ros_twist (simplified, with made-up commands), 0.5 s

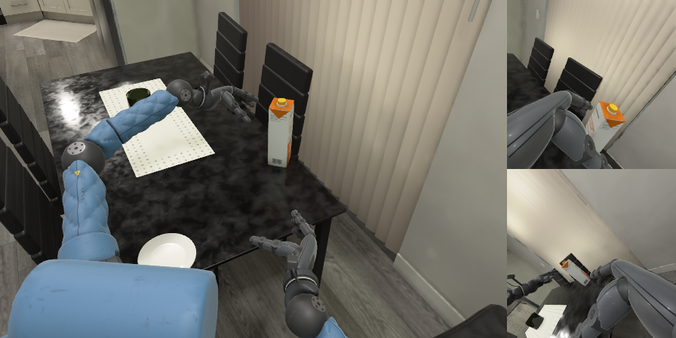R 514 236 941, -20 97 -16, 98 18 -10, 96, tips 17 -13 122, 29 106 123, 6 107 125, -18 107 121. L 658 648 982, 66 -52 -54, -58 -81 6, 96, tips 17 11 122, 29 -104 124, 6 -105 125, -13 -40 67. Camera 213 -240 1578, 35 68 -64, 89 -46 -1

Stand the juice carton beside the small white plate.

right_twist: {linear: {x: 0.002, y: 0.093, z: -0.007}, angular: {x: 0.07, y: -0.10, z: 0.27}}
right_gripper: {position: 0.096}
right_thumb: {thumb_x: 0.000, thumb_y: 0.000, thumb_z: 0.000}
right_index: {index_x: 0.000, index_y: 0.000, index_z: 0.000}
right_middle: {middle_x: 0.000, middle_y: 0.000, middle_z: 0.000}
right_ring: {ring_x: 0.000, ring_y: 0.000, ring_z: 0.000}
left_twist: {linear: {x: 0.082, y: 0.074, z: -0.009}, angular: {x: 0.08, y: -0.02, z: -0.22}}
left_gripper: {position: 0.096}
left_thumb: {thumb_x: 0.000, thumb_y: 0.000, thumb_z: 0.000}
left_index: {index_x: 0.000, index_y: 0.000, index_z: 0.000}
left_middle: {middle_x: 0.000, middle_y: 0.000, middle_z: 0.000}
left_ring: {ring_x: 0.000, ring_y: 0.000, ring_z: 0.000}
